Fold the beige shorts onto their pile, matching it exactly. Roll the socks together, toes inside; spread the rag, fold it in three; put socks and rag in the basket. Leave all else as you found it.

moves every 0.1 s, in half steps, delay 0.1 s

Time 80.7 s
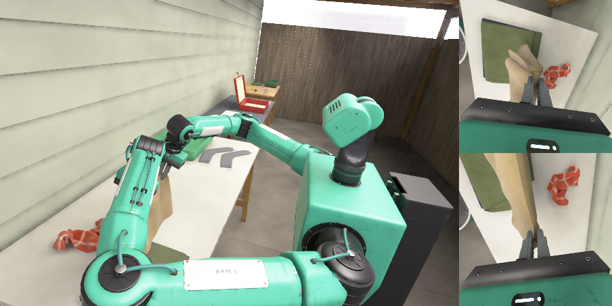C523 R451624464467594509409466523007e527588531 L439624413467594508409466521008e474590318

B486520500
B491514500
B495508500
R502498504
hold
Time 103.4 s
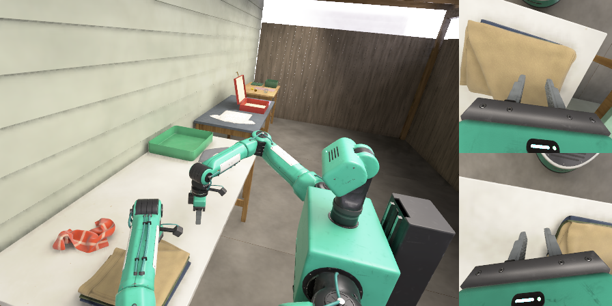C523 R487677482500600500509500400034e550611553 L455677418501600500483500401040e476638332

B505460500
B506456500
B506452499
B507447499
B507444499
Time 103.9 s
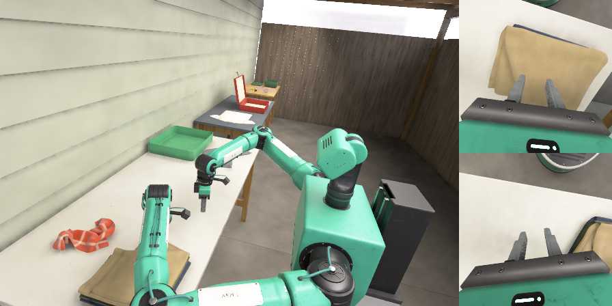C523 R490677505500600500508500400034e554611577 L457677441501600500483500402040e479638356

B508442499
B508440499
B508436499
B508434499
B509431499
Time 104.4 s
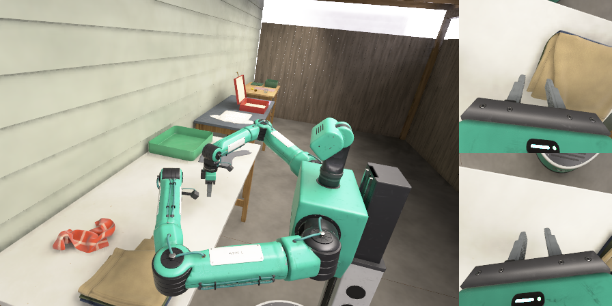C523 R494677537500600500508500400034e558611610 L461677474501600500482500402040e483638389

B509430499
B510427499
B510426499
B510425499
B509423499
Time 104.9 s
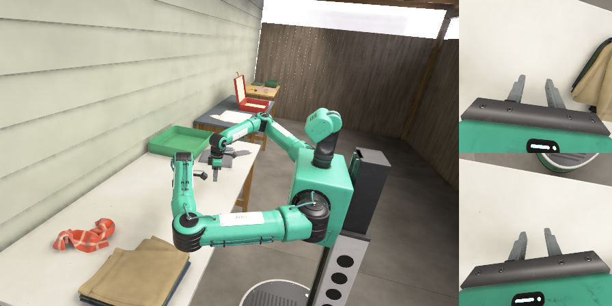C523 R499677575500600499508499400034e563611648 L466677512501600500482500402040e488638428

B510423499
B510422499
B510421499
B510422499
B510422499
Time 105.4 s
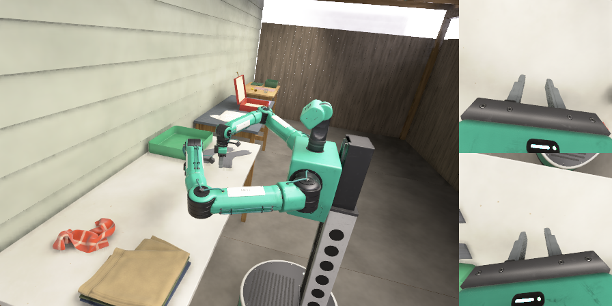C523 R505677617500600499507499400034e570611689 L472677553501600500482500402040e493638469

B510424499
B510424499
B510425499
B509426499
B509428499
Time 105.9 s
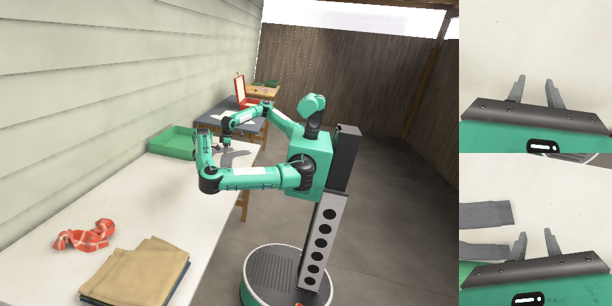C523 R511677657500600499507499400034e576611729 L477677594501600499481500402040e498638509

B509429499
B509432499
B508435499
B508436499
B508440499
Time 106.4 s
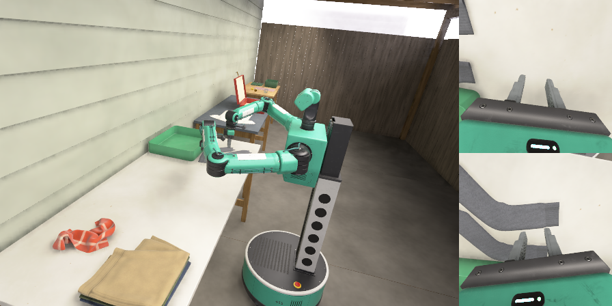C523 R516677694500600499507499400034e581611764 L483677631501600499481500402040e503638545

B508442499
B507446499
R502498496 B506449499
B506452500
B506455500
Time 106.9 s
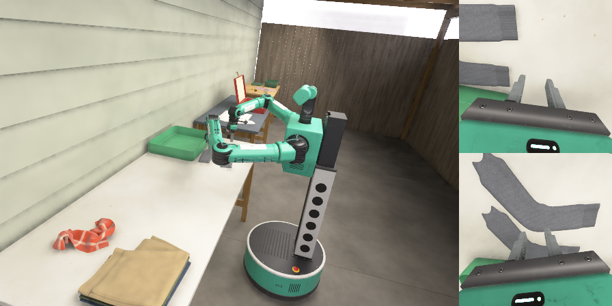C523 R521677723500600499506499400034e586611793 L487677660501600499481500402040e507638574

B505459499
B504464499
B504468500
B504472500
B503476500
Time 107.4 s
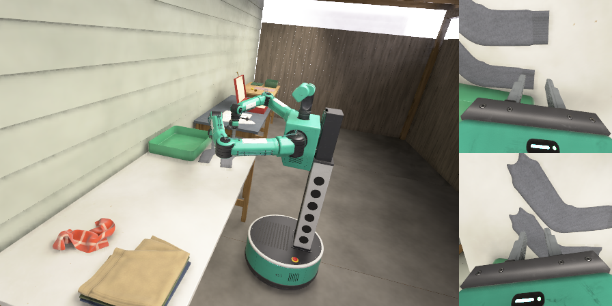C523 R524677743500600499506499400034e589611811 L490677680501600499481500402040e509638592

B503481500
B502485500
B501490499
B501494500
hold
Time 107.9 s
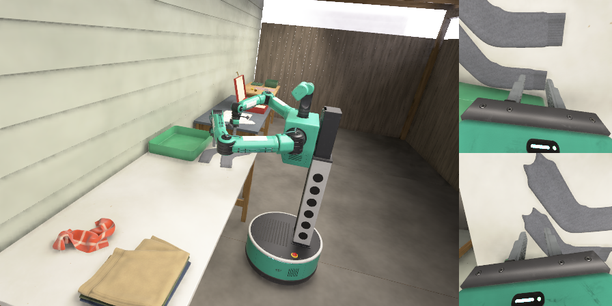C523 R525677751500600499506499400034e590611818 L491677688501600499480500402040e510638599

hold
hold
hold
hold
hold
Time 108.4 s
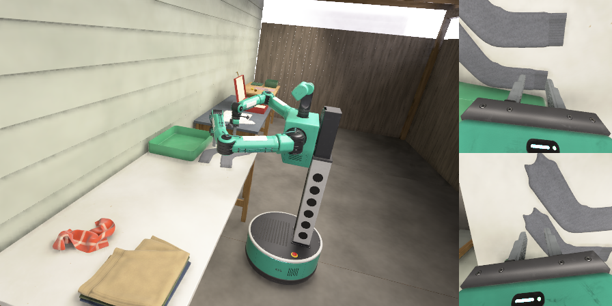C523 R525677751500600499506499400034e590611818 L491677688501600500480500402040e510638599

hold
R502500498e496498498 L502500498e500498502
Re494494498 Le500494502
Re494490498 Le500490502
Re494488498 Le500490502
Re492486499 Le502488502
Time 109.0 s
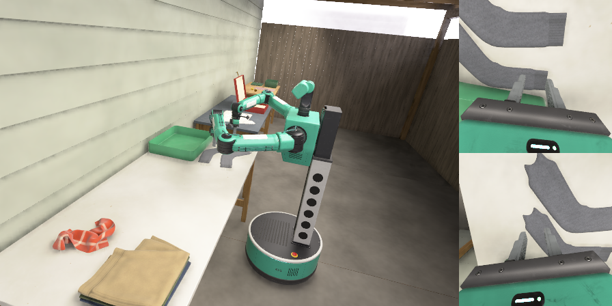C523 R525677751500600499506499400034e589609818 L491677688501600499480500402040e510636599

Re492484499 Le502486502
Re492482499 Le502484500
Re492482499 Le502484500
Re492480499 Le502480502
Re492480499 L502500500e502480502
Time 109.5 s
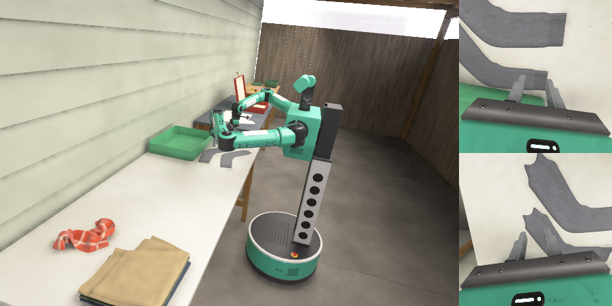C523 R525677751500600499506499400034e588604818 L491677688501600499480500402040e511631599

Re492480497 Le502480502
Re492482497 Le502484502
Re492484497 Le502484502
Re492486499 Le504484502
Re492482497 Le504482502
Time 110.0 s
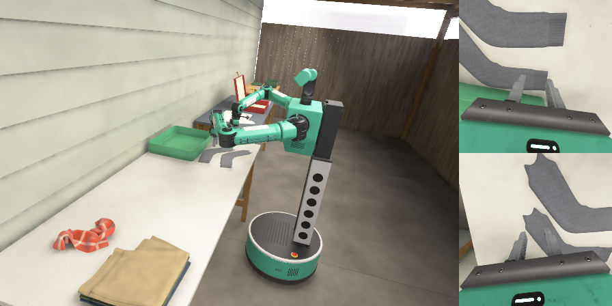C523 R525677751500600499506499400034e586599818 L491677688501600499481500402040e512626598

Re492480497 Le504480504
Re490478495 L502498498e504478504
Re490476495 Le504476504
R502498500e490476495 Le504476504
Re492480495 Le504478504
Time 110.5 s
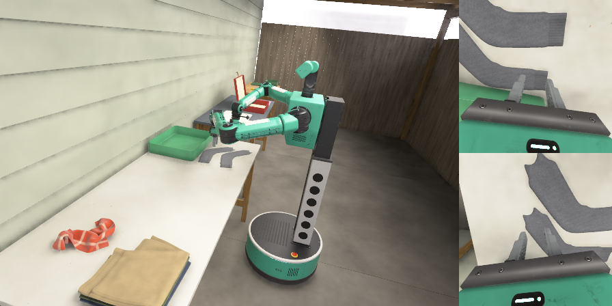C523 R525677751500600499506499400034e584592817 L491677688501600499480500402040e513620599

Re492484495 L502496500e502482504
Re494488497 Le502486504
Re496492496 Le502490504
R502494498
Re496496496 Le500496504
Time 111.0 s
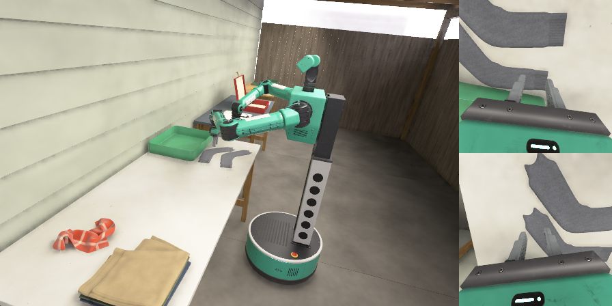C523 R525677751500600499506499400034e583589817 L491677688501600499480500402040e514616599

L502496498
hold
hold
hold
R500502498500498500500 L498502498
R496508498500494500503 L494506497500498500500
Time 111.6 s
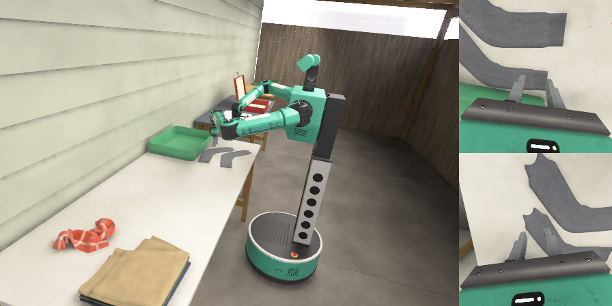C523 R525677751500600499507499400034e583589817 L491677688501600499481500402040e514616599

R492514497500492500500 L492512495
R490516495500490500500 L490516495500496500500
R487520493500488500500 L486520495
R487522493500488500500 L484522495500496502500
R486526495500486502500 L483526493500494502500
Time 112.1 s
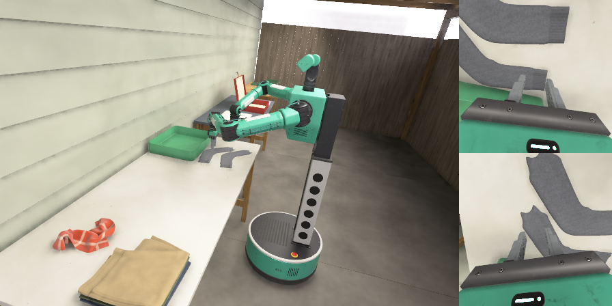C523 R521682750500600499516499401037e580592814 L487682687501600499483499401040e514618599

R485528493500484502500 L483530493
R483530493502484500500 L481530493502496500500
R483532493502484500503 L482532495502494500500
R486534495500484500500 L482534495500494502500
R488536497500484500500 L484534495500494502500
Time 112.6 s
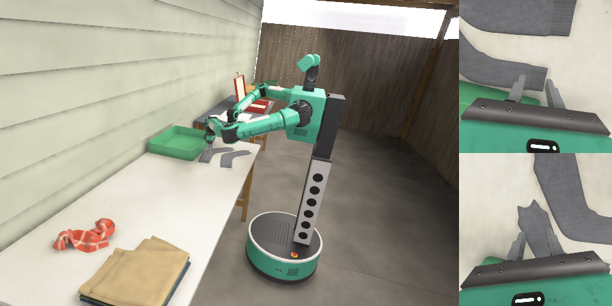C523 R517691748501600500530500405040e576597810 L482691686500600500488500401040e515622601

R488536497500484502500 L486536495
R488536495500486502500 L486538495500496500500e503512516
R490534497500488500500 L488536497
R492534497500490500500 L490532499
R494532498500492502500 L492532499
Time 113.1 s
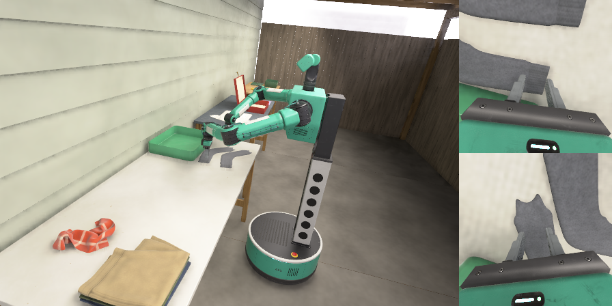C523 R513701748501600500542500409040e572602806 L478701685500600500491500400040e516626603

R494526500500492502500 L492528499
R496522498500494500500 L494522498
R496516498500496500500 L496514500
L500508498
hold
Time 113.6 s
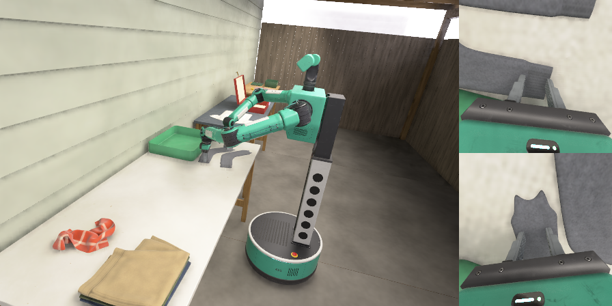C523 R512707748500600500546500411040e571605804 L476707685500600500491500400040e517628605

hold
hold
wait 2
R502500500
hold
hold
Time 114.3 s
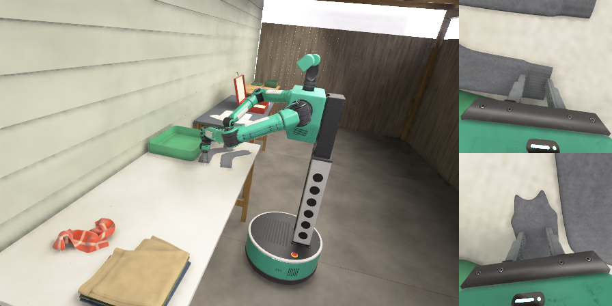C523 R512707748500600500546500411040e571606804 L476707685500600500491500400040e517628605

L502498500
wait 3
R500502500 L502502500
R500504500 L502504500
R502506500 L502506500
R502504500 L502504500
R502504498 L502504500
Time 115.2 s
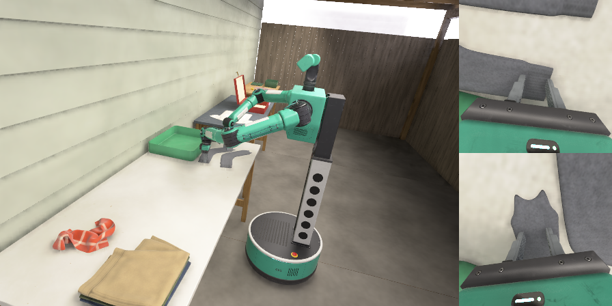C523 R512708748500600500546500411040e571606804 L476708685500600500491500400040e517629605

R502502498 L502504498
L502504498
R502500500
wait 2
R502502500500500500494 L502504500500500500495
L502504504
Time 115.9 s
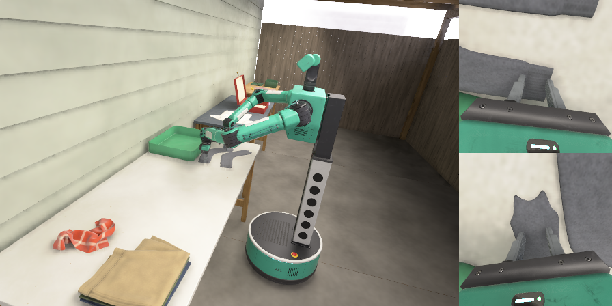C523 R512709748500600500546500411036e571607804 L476708685500600500491500400036e517629606

R502504500500500500492 L502504506500500500493
L502504506
R502504500500500500496 L502506504502500500495
L502504504
R502504500500500500494 L502504504500500500495
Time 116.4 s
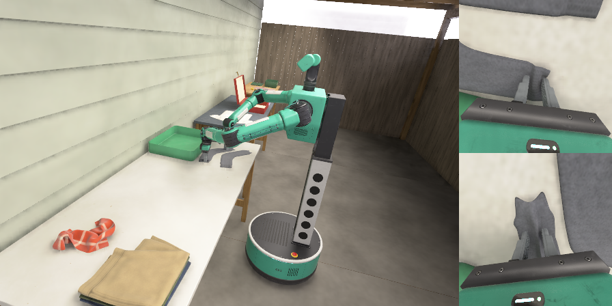C523 R512709748500600500546500411025e571607804 L476708687500600500491500400025e517629607

L502506506
R502504500500500500495 L502504506500500500495
L502504506
R502504500500500500495 L502504506502500500495
L503504508
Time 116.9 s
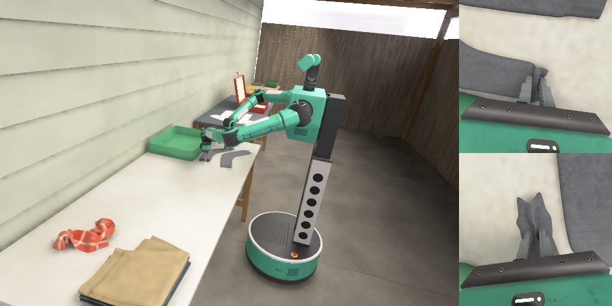C523 R512709748500600500546500411009e571607804 L476708688500600500491500400010e517630608

R502504500500500500495 L504504506500500500495
R502504500500500500495 L504504506500500500495
L502506504
hold
hold
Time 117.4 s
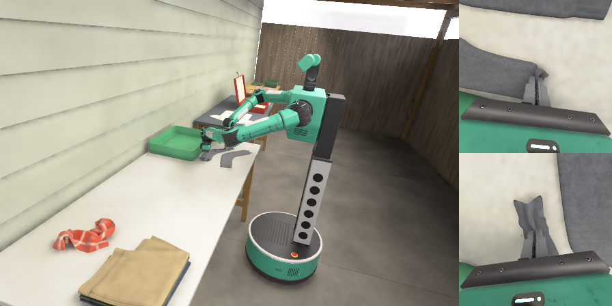C523 R512709748500600500546500411003e571607804 L476708689500600500491500400004e517630609

R502504500500500500490 L502504500
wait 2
R504498500 L504500498
R506494500 L508494497
R508488497 L510488497
R508482497 L510482497
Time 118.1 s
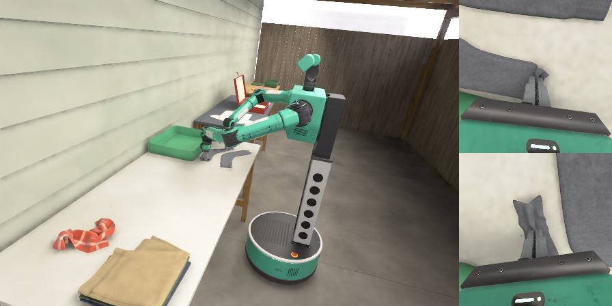C523 R512708748500600499546500411003e572606805 L477708690500600500491500400004e517630608

R510478497500498500500 L512476495500498500500
R512476495 L514476495
R514476495 L516474495
R516474495 L518474495
R518474497 L521474492
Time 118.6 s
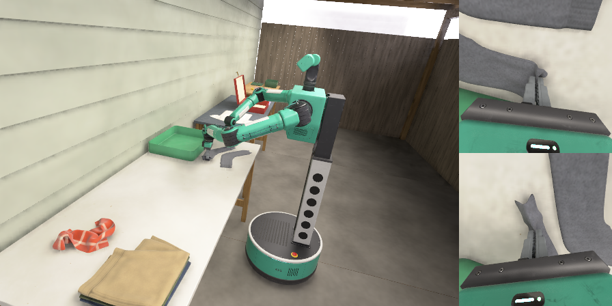C523 R515703747500600499546500411003e573603807 L480702689500600500492500400004e517627605

R522474494 L525476492500498500500
R526478494502498500500 L527478492
R527480492 L531480491500498500500
R531482491500498500500 L535482489
R535486491 L537486489500498500500e501494482
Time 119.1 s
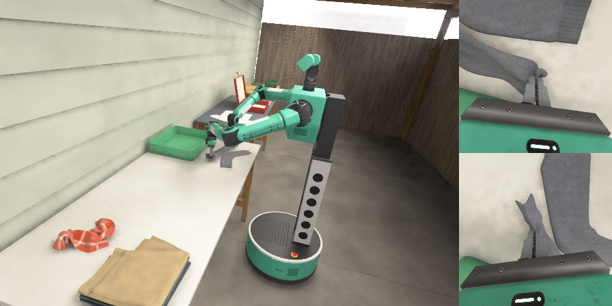C523 R521697745500600500547500412003e576599810 L487696687500600500493500400004e517626599

R537490491500498500500 L539492489
R537494491 L541496489500498500500
R537500491500496498500 L541500487500498498500
R537504491 L539504489500498498500
R535508491500498500500 L537508489500498500500
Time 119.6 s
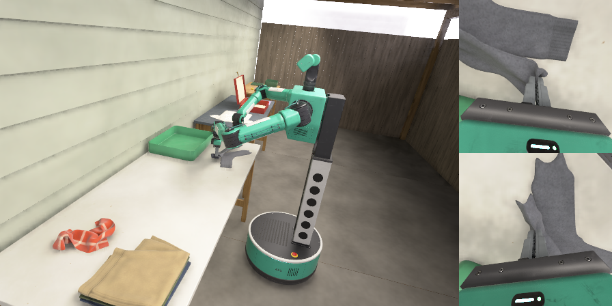C523 R530696743500600500549500413003e578599812 L497695684500600500495500400004e518627594

R533512491500498500500 L539512489500498500500
R531514491500498500500 L535514489500498500500
R529516492500498500500e500504500 L533516491500498500500
R527516492500498500500 L529516492500498500500
R526518494 L529518492
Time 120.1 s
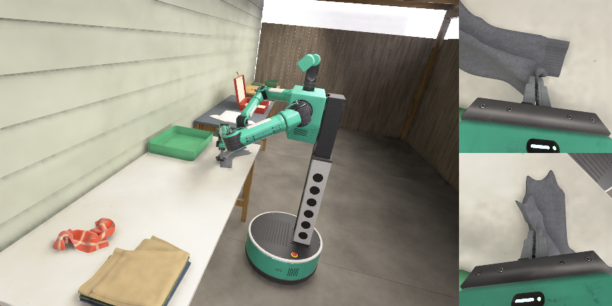C523 R538700741500600500551499414003e579601813 L506699681500600500497500400004e521630591

R524518494500498500500 L527516492500498498500
R524516494 L525516492
R522516494 L523516492500498500500e504504496
R520514494 L522516494
R516512497 L518512495
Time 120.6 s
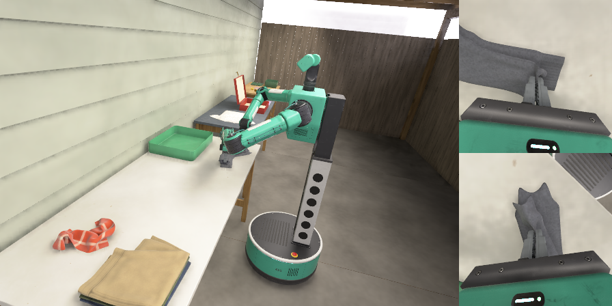C523 R543704740500600500552499414003e580604813 L512704679500600500498500400004e522632589

R514512497500498500500 L518512495
R512510497 L514510495
R510508495 L512508497
R508502497
hold
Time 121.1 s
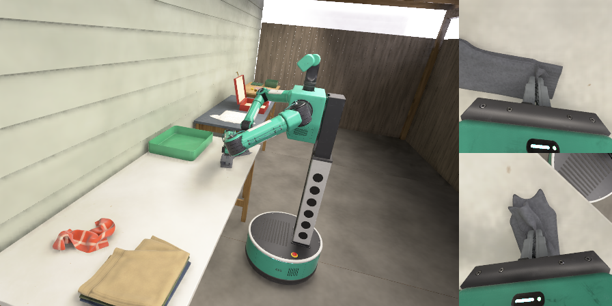C523 R546707739500600500552499415003e580606813 L515707678500600500498500400004e523633588

R502498500
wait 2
R502500500
R502502500
R502504500
R502506500
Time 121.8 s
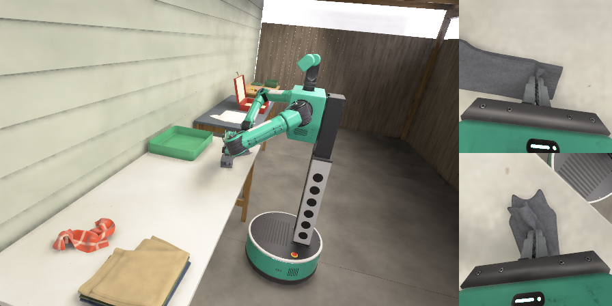C523 R546708739500600500552499415003e580606813 L515707679500600500498500400004e523633588

hold
hold
R502502500500500502510
R502500500500500502509
R502500500
hold
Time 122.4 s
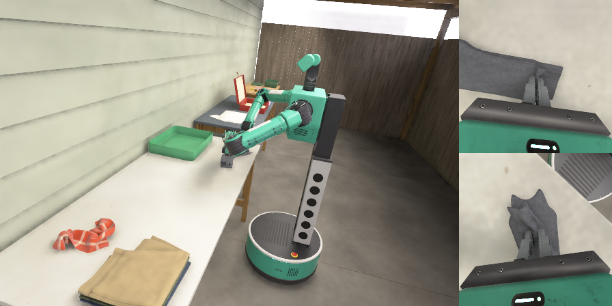C523 R546708739500600500552500415012e581606813 L515707679500600500498500400004e523633588

hold
hold
R502498500
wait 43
R502500500500500500510
hold
hold
hold
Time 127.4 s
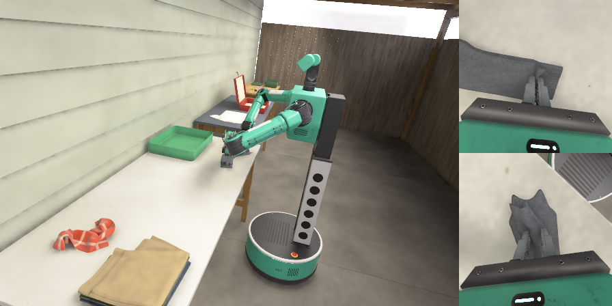C523 R546708739500600499552500415022e581606813 L515707679500600500498500400004e523633588

R502500498500500500510
hold
R502500500502500500510
hold
R500500500500500500508
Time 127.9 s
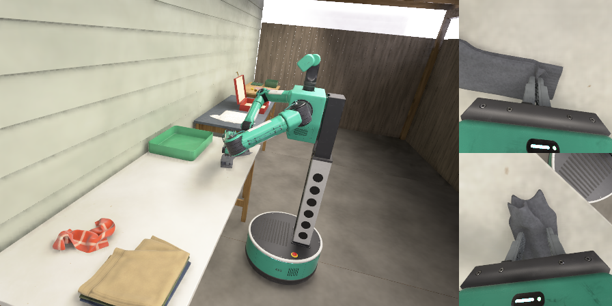C523 R546708739500600500552500415042e580606813 L515707679500600500498500400004e523633588

hold
R502498500
hold
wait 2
R502488498 L502498494500498500514
R502474500 L503498488500498500526
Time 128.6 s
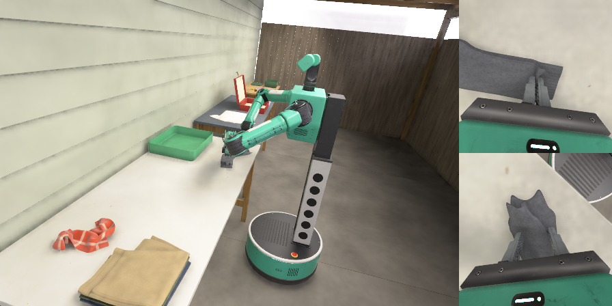C523 R546707739500600500552500415050e580606813 L515707678500600500499500400006e523633588

R502462502 L503498484
R502456504 L501500482500500502515
R504452506 L501500484
R505452510 L501498486
R505458512 L501498492
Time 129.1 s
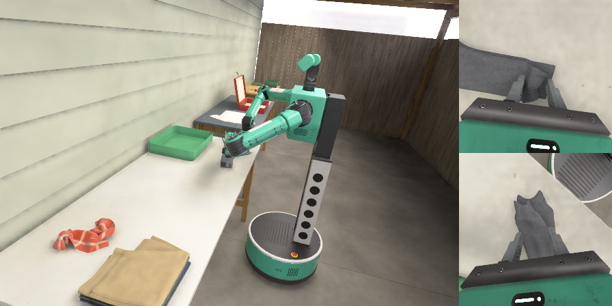C523 R547696741500600500552500415050e583599816 L515707674500600500499500400042e524633584

R503468510
R504482506
hold
hold
hold
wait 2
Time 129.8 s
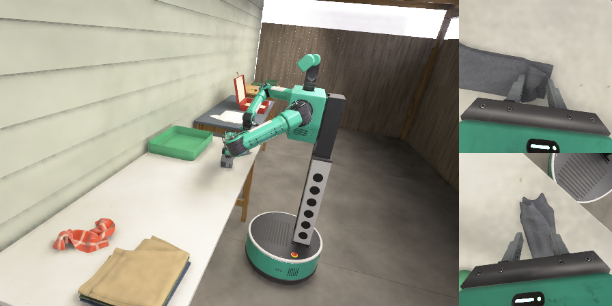C523 R547692742500600500552500415050e585597818 L515707674500600500499500400042e524633584

L502500498
L502504498
L502506498
L502506500
L502506500
hold
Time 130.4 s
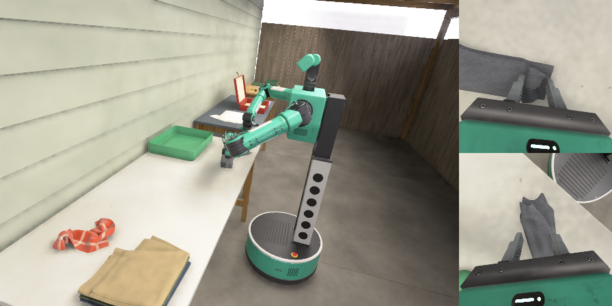C523 R547692742500600500552500415050e585597818 L515708674499600500499500400042e525633584

L502506498
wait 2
L502506500500500498496
L502504502
L502504502498500500495
L502504504
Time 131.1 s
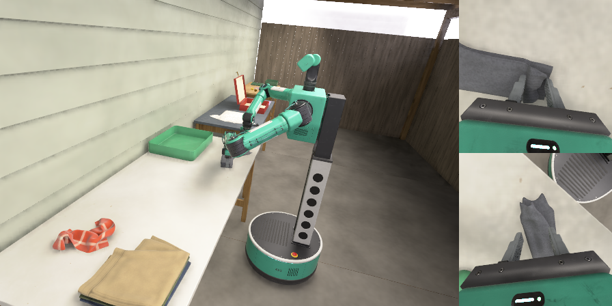C523 R547692742500600500552500415050e585597818 L515708675500600501499501400033e525633584

L502504504498500500495
L502506504
L500506504500500500496
L500504506
L502504504498500500495
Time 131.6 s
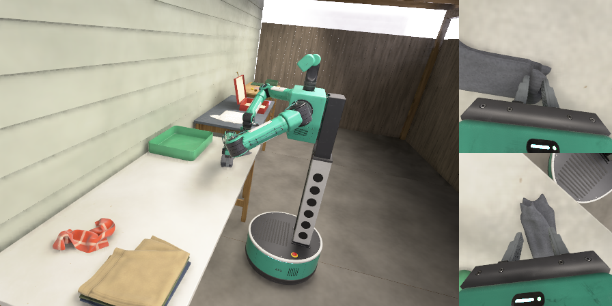C523 R547692742500600500552500415050e585597818 L515708676500600501499501400024e524634585

L502506506
L502504504500500500496
L502504506
L502506504500500500495
L502504506
